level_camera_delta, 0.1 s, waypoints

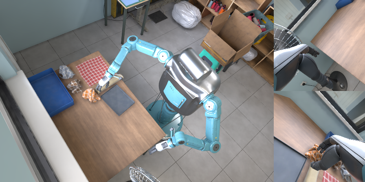R -87 1382 772, -5 100 -5, -78 -7 -63, 45, tips 15 16 125, 21 77 125, 4 77 126. L 339 1400 307, -7 100 -3, 91 7 40, 96, tips 15 12 123, 21 -106 124, 5 -106 126. Base. Camera 1505, 12 87 48, 99 -13 0

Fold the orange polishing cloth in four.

R468503469500500501485t500508500i500493500m500493500 L500500500500500500500t501500500i500500500m500500500 B500500500
